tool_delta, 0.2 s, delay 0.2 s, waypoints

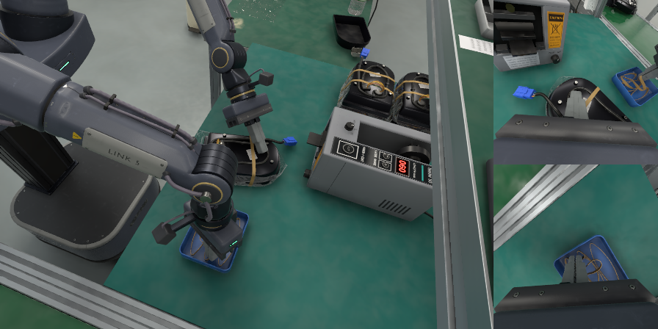R -27 567 173, -1 98 -21, -67 15 73, 1. L 77 542 422, 40 63 -66, -75 -19 -64, 0. Camera 599, 6 82 56, 100 -7 0

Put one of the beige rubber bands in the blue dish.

R500499500500500500513 L494498503500497499501
